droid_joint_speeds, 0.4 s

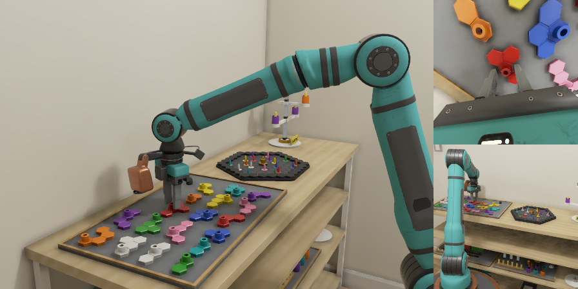R joints 1 14 100 0 66 -50, 768 -17 37, 0 0 -100, -75 67 0, 36. Camera 433 1058 511, 18 -95 -26, -98 -19 0

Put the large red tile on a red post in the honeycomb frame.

[0.00, 0.00, 0.01, 0.00, -0.01, 0.00, 0.68]
